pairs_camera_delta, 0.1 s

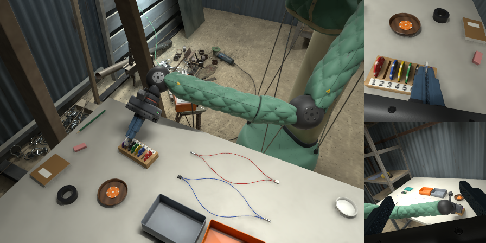R -63 -570 895, 13 75 -64, -99 9 -9, 110. L -173 44 891, -46 89 -2, -82 -41 40, 2. Camera 735, 1 -70 -71

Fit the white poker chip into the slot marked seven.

R: position x=+0 y=+0 z=+0 rotation rx=+0.0 ry=+0.0 rz=-0.1 | L: position x=-1 y=+3 z=+3 grip=-2
